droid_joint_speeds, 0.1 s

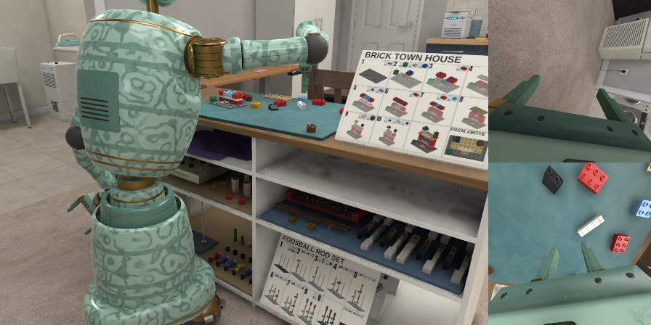R joints 112 53 -86 84 133 -120 -34, 598 -344 881, -1 1 -100, 96 29 0, 43. L joints -15 0 3 63 114 81 17, 18 392 362, -43 63 -64, -4 70 72, 110. Torso joints 161. Base. Camera -809 -924 1148, 80 49 -36, 52 -85 -1

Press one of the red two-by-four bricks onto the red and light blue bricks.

[-0.27, 0.14, 0.32, -0.61, -0.23, -0.06, -1.35, 0.61, -0.01, 0.00, 0.00, 0.01, -0.01, 0.01, 0.00, 0.00, 0.000, 0.000, 0.000, 0.00]
